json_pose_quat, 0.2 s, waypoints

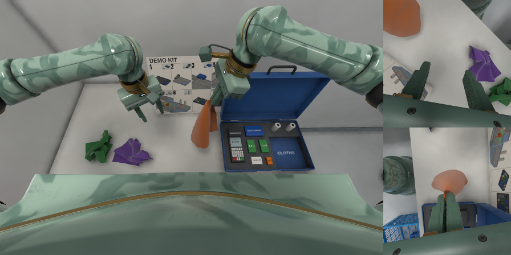R 368 -71 368, -4 30 -95, 99 17 1, 2. L 354 131 311, -11 -12 -99, -49 87 -5, 52. Base. Head 0 63. Camera 84 0 740, 45 0 -89, 0 -100 0
{"right": {"position": [0.368, -0.071, 0.368], "rotation": [0.116, -0.635, -0.756, -0.103], "gripper": 0.002}, "left": {"position": [0.354, 0.131, 0.311], "rotation": [0.069, 0.250, -0.965, 0.043], "gripper": 0.052}, "base": [0.000, 0.000, 0.000], "head": [-0.001, 1.100]}

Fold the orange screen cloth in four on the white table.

{"right": {"position": [0.363, -0.074, 0.368], "rotation": [0.112, -0.646, -0.749, -0.101], "gripper": 0.000}, "left": {"position": [0.353, 0.135, 0.300], "rotation": [0.101, 0.317, -0.941, 0.054]}}
